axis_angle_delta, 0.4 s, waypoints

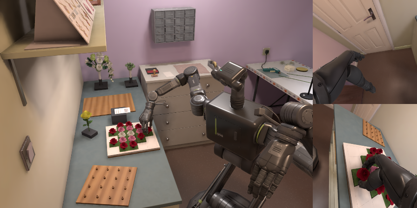R 192 -532 58, 2 2 -100, 93 37 2, 42, tips 14 17 124, 24 75 126, 6 75 125, -10 42 56, -22 41 51. L 452 330 420, 0 0 -100, -100 0 0, 96, tips 15 12 123, 21 -106 124, 4 -106 125, -13 -107 122, -28 -104 102. Base. Camera 1027 518 973, -58 -66 -48, -75 67 -3

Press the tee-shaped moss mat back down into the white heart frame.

right position: -0.1 0.0 -1.0; rotation: -0.95 -0.16 0.27 1.5; gripper: 1.6; thumb: 0.2 1.8 -0.3; index: -0.1 -0.8 -0.1; middle: 0.0 -0.8 -0.2; ring: 0.0 0.0 0.0; little: 0.1 -0.1 0.1
left position: 0.0 0.0 0.0
base: 0.0 0.0 0.0
